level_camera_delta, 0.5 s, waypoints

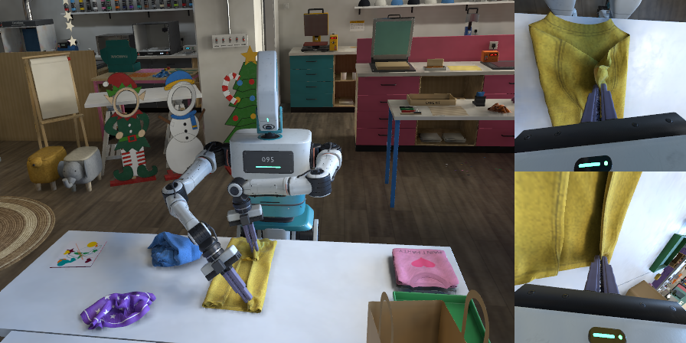R -72 933 1309, 57 77 -29, 80 -60 1, 3. L -50 927 1616, 20 98 -3, 98 -20 -3, 5. Base. Camera 1725, -1 35 94, 100 4 0

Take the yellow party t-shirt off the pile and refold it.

R476501503502497486503 L489505502499500496502 B500500500
